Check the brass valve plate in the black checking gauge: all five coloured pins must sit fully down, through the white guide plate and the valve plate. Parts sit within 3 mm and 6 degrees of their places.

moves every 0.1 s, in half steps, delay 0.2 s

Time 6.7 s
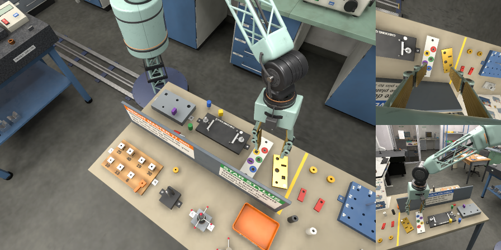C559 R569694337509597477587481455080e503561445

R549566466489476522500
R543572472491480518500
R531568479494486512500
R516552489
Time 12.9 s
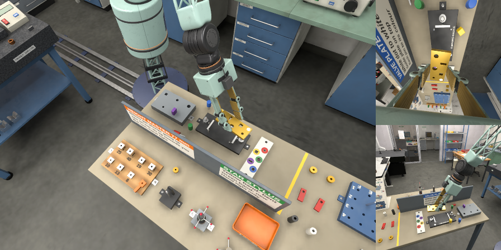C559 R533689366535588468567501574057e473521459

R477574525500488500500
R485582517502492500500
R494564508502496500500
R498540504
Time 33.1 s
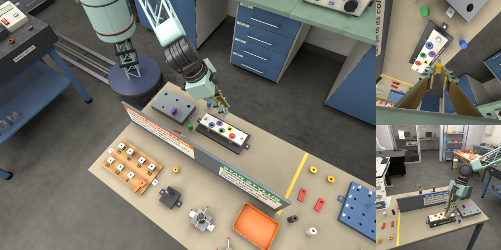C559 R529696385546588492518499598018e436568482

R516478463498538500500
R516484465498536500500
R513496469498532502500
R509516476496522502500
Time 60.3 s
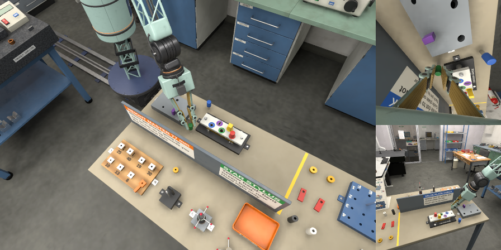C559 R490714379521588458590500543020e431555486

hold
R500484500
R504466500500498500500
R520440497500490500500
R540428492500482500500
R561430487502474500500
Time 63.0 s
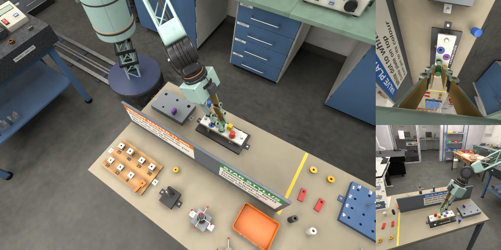C559 R523701372540588475556499583020e436569482

R500518500
R500522500
R500524500
R500524500
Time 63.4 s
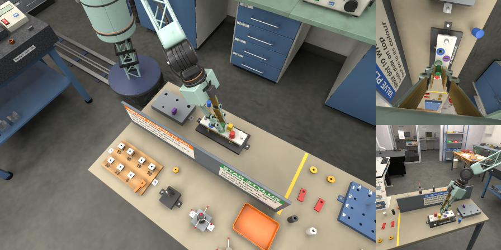C559 R523704372540588475556498583020e437571481

R500520500
R500516500
hold
hold
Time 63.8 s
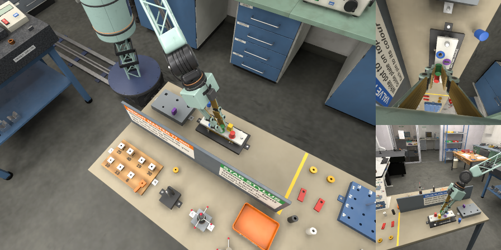C559 R523709372540588475556498583020e437574480

hold
R500500500500500500510
R500500500500500500508
hold
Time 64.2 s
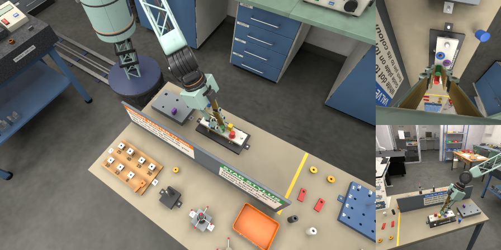C559 R523710372540588475556498583020e437574480

hold
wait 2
R500494500
R500480500
R498462500
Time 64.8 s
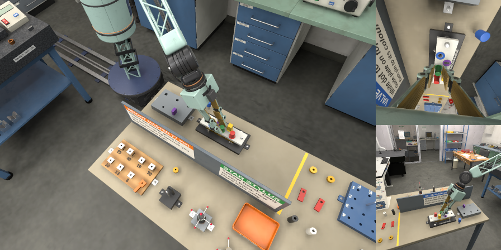C559 R523710372540588475556498583029e437574480

R494448502
R478448511
R451454526
R426466537500498502513
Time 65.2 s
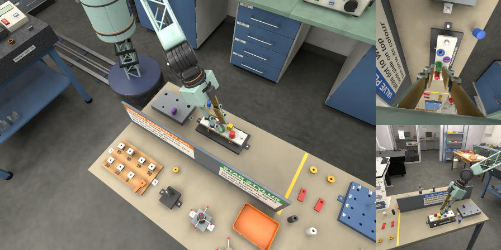C559 R523703372541588474556498583028e436570481

R410476542
R408488546
R406496548
R406498550
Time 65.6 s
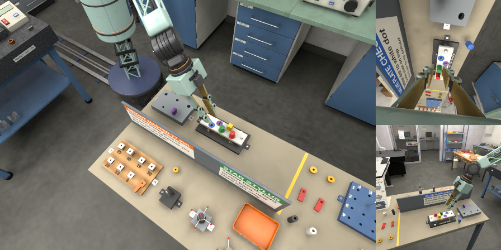C559 R510695378541587473556499583036e428554486

R406500550
R406506548504500504500
R406512550
R412520544
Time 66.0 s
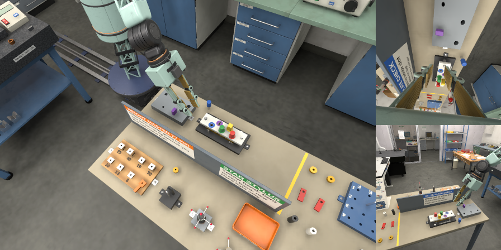C559 R488694389541587473556500583041e415538490

R426530539502498504500
R449538526
R475540515
R494530506
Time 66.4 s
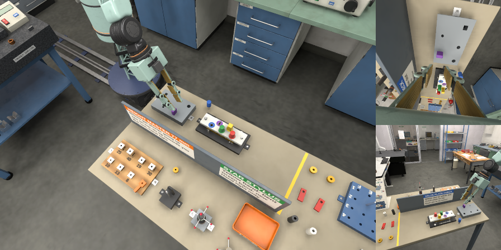C559 R472697397540587472556500583041e409533491

R500516504
hold
hold
hold
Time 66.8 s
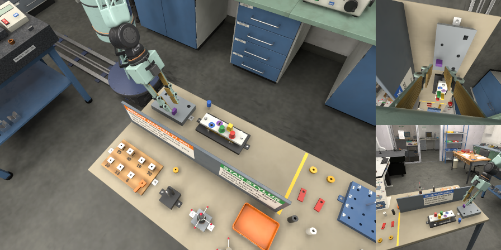C559 R469703399539588473556500583041e409536489

R502514500
R502526502
R502540500
R500542500
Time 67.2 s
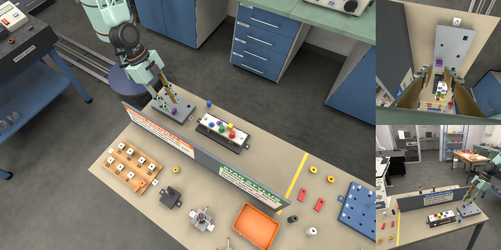C559 R469704399539588474556500583042e409536488

R500536500
R500524500500502500473
R500512500
hold
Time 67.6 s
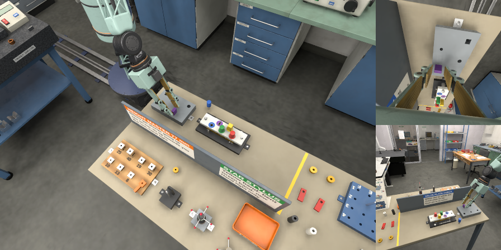C559 R469712399539588474556500583041e410541485

hold
hold
R500500500
hold
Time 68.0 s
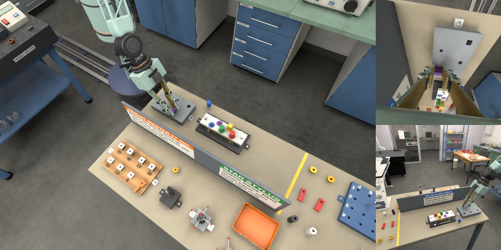C559 R469714399538588474556500583025e411543484

hold
hold
R500486500
R500472500
R498460502
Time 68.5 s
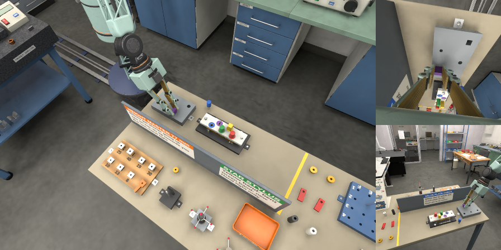C559 R469714399538588474556500583024e411543484

R500458500
R508452498
R518452495
R545454484
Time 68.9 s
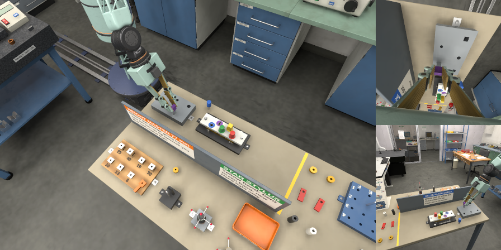C559 R469706399539588473557500582024e410538487

R573458475
R591464468
R600470466498500498500
R602474464
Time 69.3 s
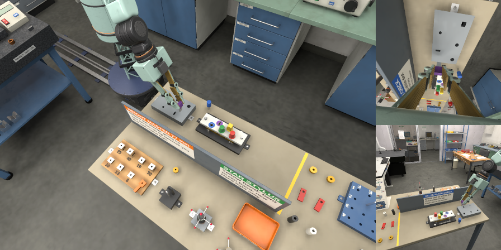C559 R480696395538589475556500583024e413535491

R604478464
R604482464496500496500
R604488464
R600500466
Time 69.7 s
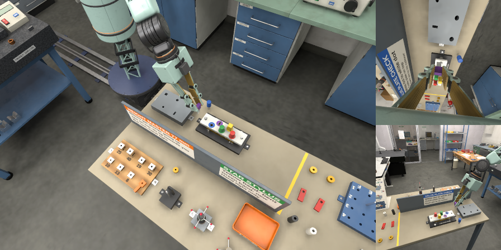C559 R501691388537589475556500583024e423542491

R589512470
R559526480
R530538491
R508540498
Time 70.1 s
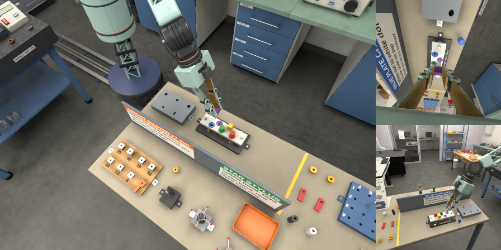C559 R520692382537589475556500583024e434553489

R500532500
R498518500
hold
hold
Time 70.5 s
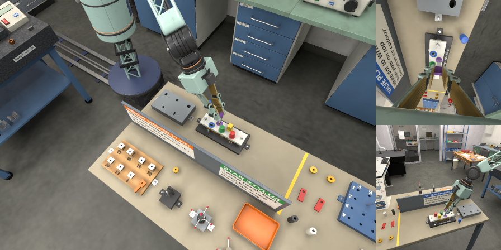C559 R522699381539588473556500583024e436559487

hold
R498508500
R498514500
R498516498
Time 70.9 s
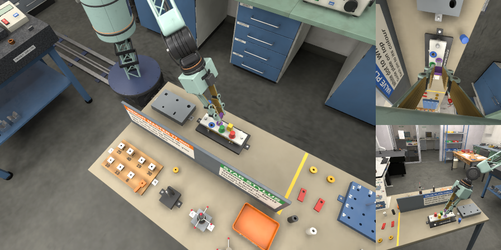C559 R522699381539588473556500583024e436560487

R500514500
R500516500
R500522500
R500526500
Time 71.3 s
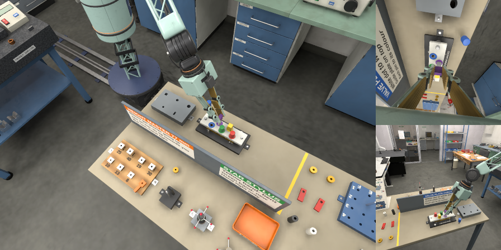C559 R522703381539588474556500583024e437561486

R500526500
R500524500
R500520500
hold
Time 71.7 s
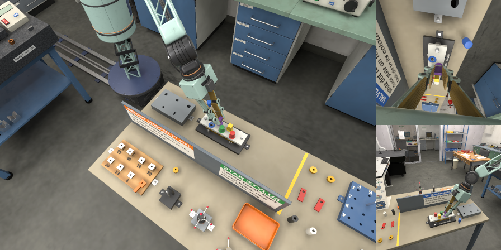C559 R522708381539588474556500583024e438565485

R500502500
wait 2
R500500500500500500510
R500500500500500500508
hold
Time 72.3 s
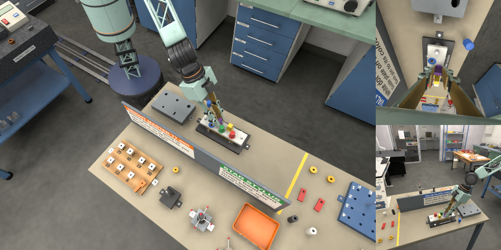C559 R522710381539588473556500583024e438566484

hold
R500498500
R500484500
R500468500
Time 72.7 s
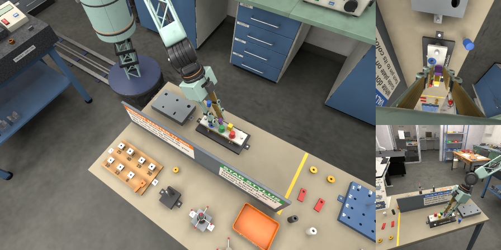C559 R522710381539588473556500583033e438566484

R498452502
R496448510500500500505
R486452537
R477462569
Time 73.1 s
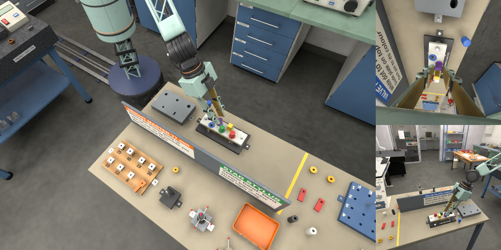C559 R521703381539588473556500583033e437562486

R468480593
R464498599
R466518593
R473532579
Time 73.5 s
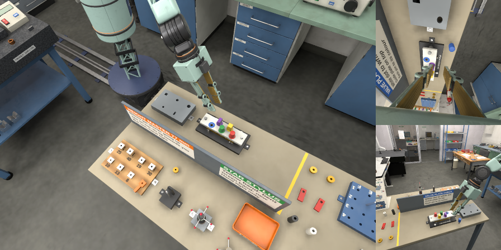C559 R516696395540587472556501583038e434547493

R486540547
R495536520
R500524504
hold
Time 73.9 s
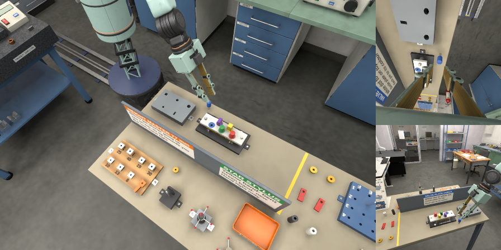C559 R512702409540587472557501582038e434540498

hold
hold
hold
hold
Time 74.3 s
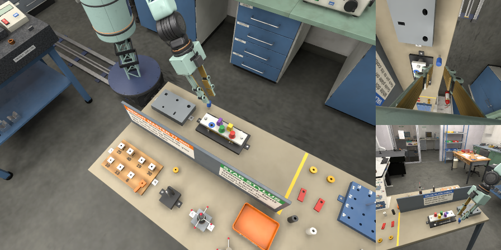C559 R512704409539588473556500583038e434542498

R498502502
hold
hold
hold
R502512498
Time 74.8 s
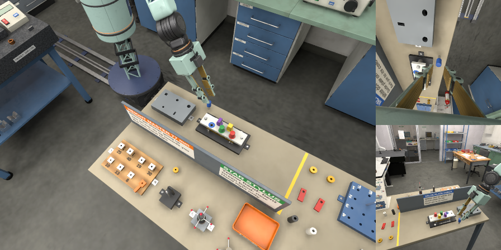C559 R511704409539588473556500583038e434542497

R502526498
R502540498
R502540498
R500532498
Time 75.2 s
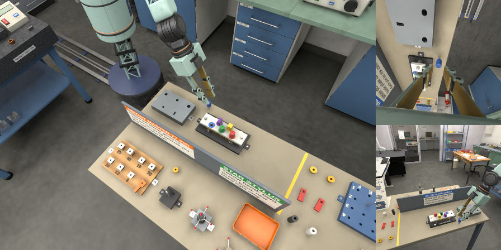C559 R512707409539588473556500583038e435544496

R500524500500500500473
R500512500
hold
hold
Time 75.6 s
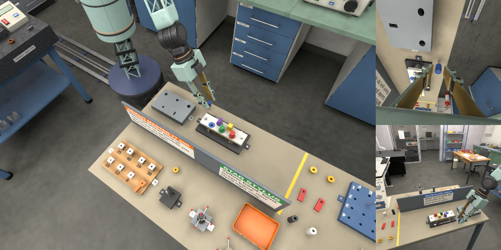C559 R512714409539588474556500583038e437549494

hold
hold
hold
hold
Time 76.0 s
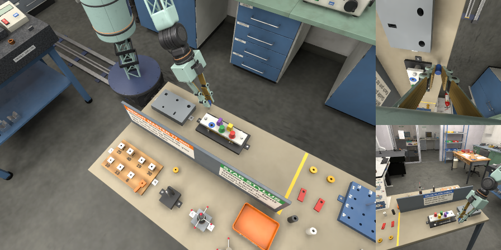C559 R512714409539588474556500583020e437549494

hold
hold
R500498500
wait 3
R500486498
R500470496
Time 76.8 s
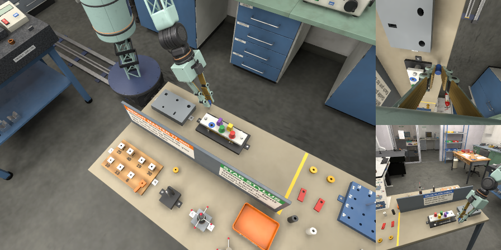C559 R512714409539588474556500583020e437549494

R498450490
R501438476
R502434452
R505436430
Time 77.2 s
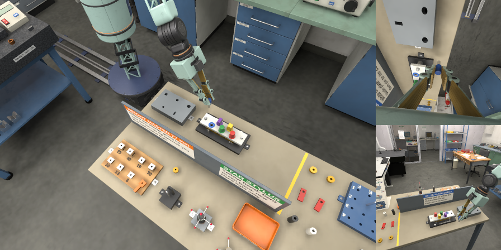C559 R512707407539588473556500583020e435546495

R506446414
R506458408
R506474408
R507494418
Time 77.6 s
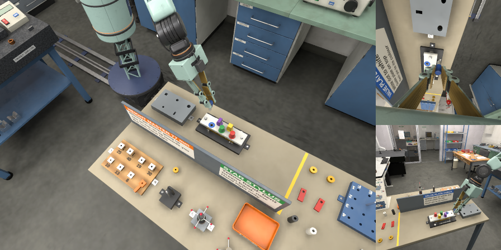C559 R512694392538589475556500583020e432545493

R506516448
R503532478
R502536496
R502530500
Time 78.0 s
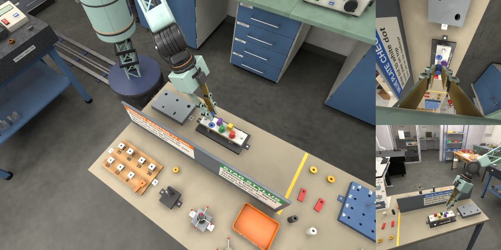C559 R513695378539589475556499583020e431556486

R502518502
hold
hold
hold
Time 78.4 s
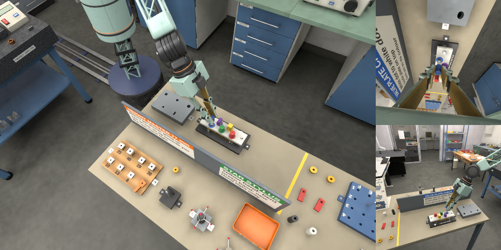C559 R514700378539588473556500583020e432558485

R500504502
R500510504502500498500
R500514502
R500514500500500498500
R500518500
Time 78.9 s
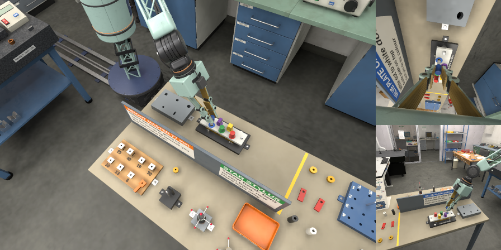C559 R514701379540588474556499583020e432559484

R500522502
R500528500
R500528500
R500522500
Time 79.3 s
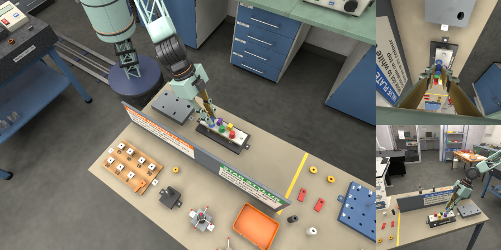C559 R514704379540588474556499583020e432560484

R500516500
R500508500
hold
hold
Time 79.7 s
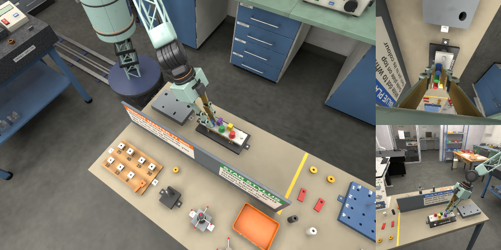C559 R514709379540588474556499583020e433563482

hold
hold
hold
R500500502500500500510
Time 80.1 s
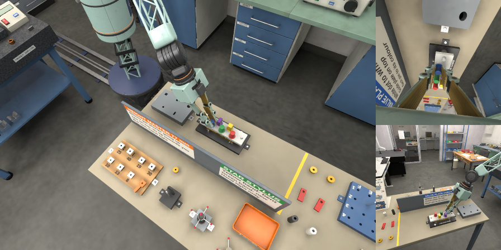C559 R514709379540588474556499583020e433564482

R500500502500500500509
hold
hold
R500492498
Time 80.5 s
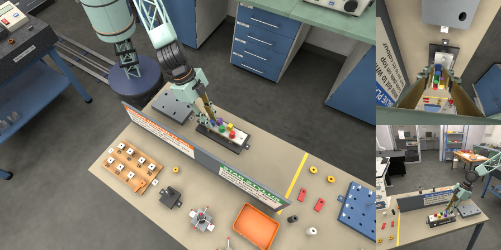C559 R514709379540588474556499583030e433564482

R500478498
R500464500500500500540
R500454500
R498446502
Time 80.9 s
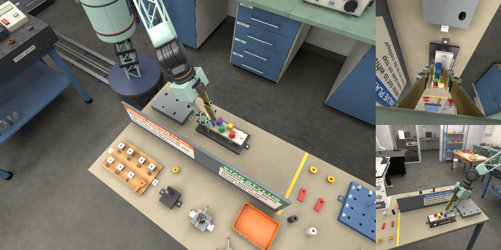C559 R514707379540588474556499583029e432563483

R492434504
R484424509
R475420517
R473434519
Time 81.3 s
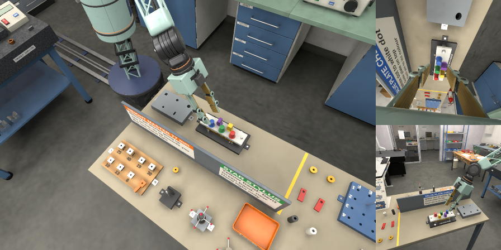C559 R513694379540587473556499583065e431555486

R479454513
R488476507
hold
hold
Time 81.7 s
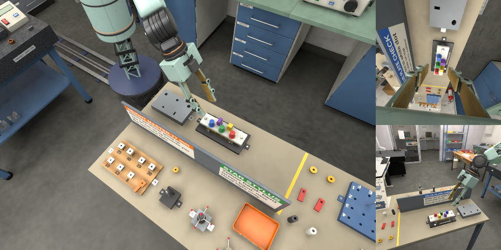C559 R508682383540587473556499583069e426544491

hold
R500500500
hold
hold
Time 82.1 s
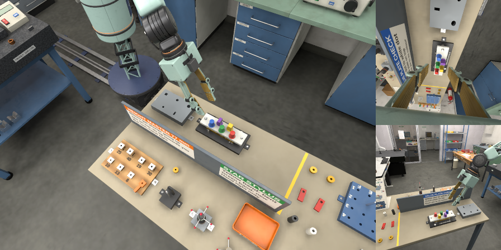C559 R508682383540588474556499583069e425543491

hold
hold
hold
hold
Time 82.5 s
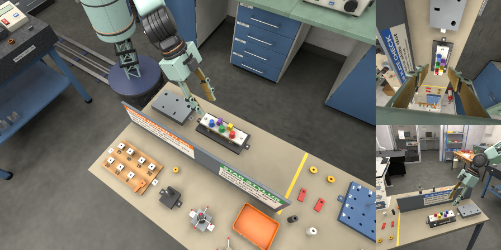C559 R508682383540588474556499583069e425543491

hold
hold
hold
hold
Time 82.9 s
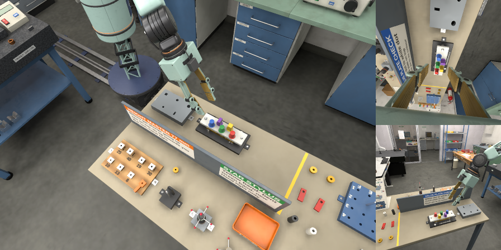C559 R508682383540588474556499583069e425543491

done
